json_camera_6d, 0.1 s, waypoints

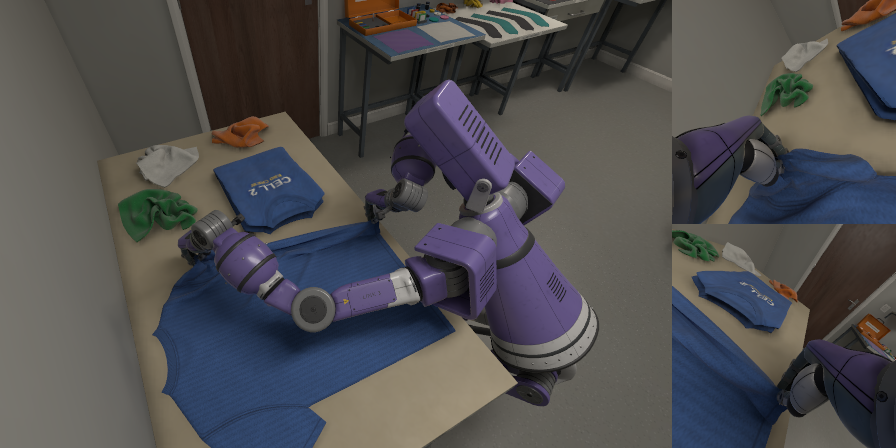R 112 -12 1160, -4 65 76, -48 -68 55, 0, tips 14 44 121, 19 59 125, 5 58 124, -12 54 122. L -361 96 1057, -2 70 72, 84 40 -37, 0, tips 11 -57 117, 23 -56 125, 5 -63 129, -13 -50 122. Base. Camera 1697, 2 -69 -73
{"right": {"position": [0.112, -0.012, 1.160], "rotation": [-0.875, 0.344, -0.342, -0.482, -0.683, 0.549], "gripper": 0.000, "thumb": [0.014, 0.044, 0.121], "index": [0.019, 0.059, 0.125], "middle": [0.005, 0.058, 0.124], "ring": [-0.012, 0.054, 0.122]}, "left": {"position": [-0.361, 0.096, 1.057], "rotation": [0.549, -0.595, 0.588, 0.836, 0.403, -0.372], "gripper": 0.000, "thumb": [0.011, -0.057, 0.117], "index": [0.023, -0.056, 0.125], "middle": [0.005, -0.063, 0.129], "ring": [-0.013, -0.050, 0.122]}, "base": [0.000, 0.000, 0.000]}

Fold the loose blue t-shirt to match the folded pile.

{"right": {"position": [0.112, -0.012, 1.161], "rotation": [-0.875, 0.342, -0.343, -0.482, -0.677, 0.556], "gripper": 0.000, "thumb": [0.020, 0.072, 0.106], "index": [0.020, 0.038, 0.116], "middle": [0.005, 0.049, 0.120], "ring": [-0.012, 0.055, 0.122]}, "left": {"position": [-0.361, 0.088, 1.049], "rotation": [0.549, -0.595, 0.587, 0.836, 0.405, -0.371], "gripper": 0.000, "thumb": [0.019, -0.076, 0.105], "index": [0.019, -0.034, 0.115], "middle": [0.004, -0.044, 0.120], "ring": [-0.013, -0.050, 0.122]}, "base": [-0.001, 0.000, 0.000]}
